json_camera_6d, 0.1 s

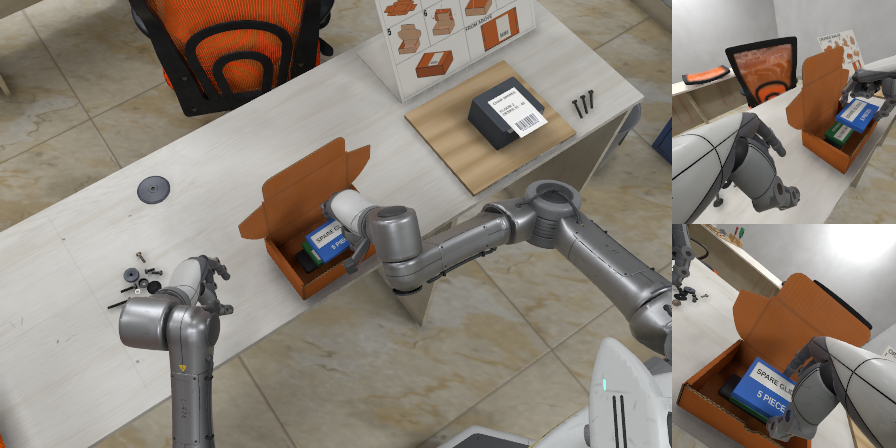R 8 13 1332, -7 36 93, -59 -77 26, 40, tips 12 11 134, 16 86 135, 7 48 68, -11 46 60. L -200 123 1247, 43 35 83, 19 86 -47, 31, tips 13 -18 134, 16 -83 136, 7 -47 80, -11 -44 71. Base. Camera 1302, -1 -47 -88
{"right": {"position": [0.008, 0.013, 1.332], "rotation": [-0.807, 0.528, -0.263, -0.586, -0.768, 0.258], "gripper": 0.040, "thumb": [0.012, 0.011, 0.134], "index": [0.016, 0.086, 0.135], "middle": [0.007, 0.048, 0.068], "ring": [-0.011, 0.046, 0.060]}, "left": {"position": [-0.200, 0.123, 1.247], "rotation": [0.883, -0.360, -0.301, 0.193, 0.864, -0.466], "gripper": 0.031, "thumb": [0.013, -0.018, 0.134], "index": [0.016, -0.083, 0.136], "middle": [0.007, -0.047, 0.080], "ring": [-0.011, -0.044, 0.071]}, "base": [0.000, 0.000, 0.000]}

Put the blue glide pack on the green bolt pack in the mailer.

{"right": {"position": [0.007, 0.013, 1.337], "rotation": [-0.807, 0.527, -0.266, -0.587, -0.764, 0.267], "gripper": 0.025, "thumb": [0.011, 0.029, 0.132], "index": [0.018, 0.069, 0.133], "middle": [0.007, 0.048, 0.068], "ring": [-0.011, 0.046, 0.060]}, "left": {"position": [-0.200, 0.123, 1.247], "rotation": [0.883, -0.360, -0.301, 0.193, 0.864, -0.466], "gripper": 0.031, "thumb": [0.013, -0.019, 0.134], "index": [0.016, -0.083, 0.135], "middle": [0.007, -0.047, 0.080], "ring": [-0.011, -0.044, 0.071]}, "base": [0.000, 0.000, 0.000]}
